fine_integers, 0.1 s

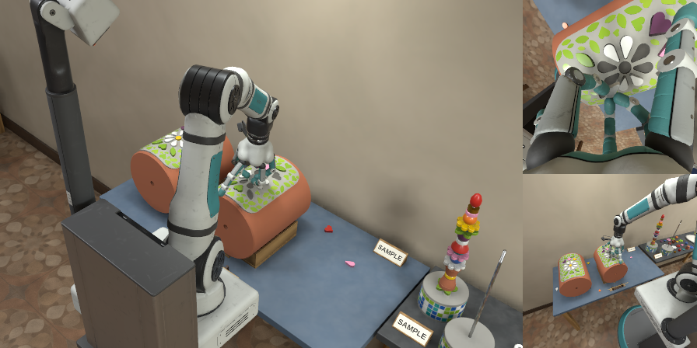R 480 198 264, 1 11 -99, 23 -97 -10, 12, tips 0 -15 133, 108 -35 134, 8 11 133, -8 11 133, -110 -36 130. Base. Camera -530 -653 1298, 62 50 -61, 65 -76 4
48000,19800,26401,-30147,-3472,-310,1188,0,-1465,13312,10760,-3514,13395,790,1115,13307,-802,1085,13308,-11049,-3556,13034,0,0,0

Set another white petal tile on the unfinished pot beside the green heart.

48091,19894,26206,-30172,-3341,-302,0,0,-999,12993,10984,-3594,13185,541,770,13047,-526,786,13031,-11056,-3549,13028,1,-3,0
